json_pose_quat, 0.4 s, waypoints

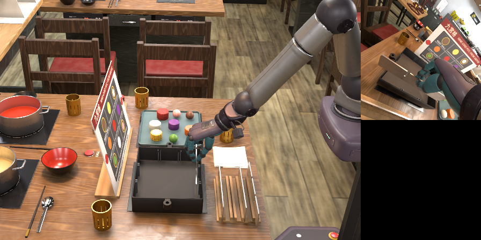R 563 121 150, 12 -4 -99, 99 0 12, 0, tips 15 40 124, 23 54 125, 7 54 125, -10 42 57, -22 41 51. Base. Camera 647 1340 1060, -2 -84 -54, -100 1 3
{"arm": {"position": [0.563, 0.121, 0.150], "rotation": [0.057, 0.707, 0.704, 0.030], "gripper": 0.000, "thumb": [0.015, 0.040, 0.124], "index": [0.023, 0.054, 0.125], "middle": [0.007, 0.054, 0.125], "ring": [-0.010, 0.042, 0.057], "little": [-0.022, 0.041, 0.051]}, "base": [0.000, 0.000, 0.000]}

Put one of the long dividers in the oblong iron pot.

{"arm": {"position": [0.667, 0.091, 0.149], "rotation": [0.075, 0.706, 0.705, 0.018], "thumb": [0.017, 0.052, 0.119], "index": [0.022, 0.047, 0.122], "middle": [0.006, 0.047, 0.122], "ring": [-0.010, 0.044, 0.056], "little": [-0.021, 0.042, 0.051]}}
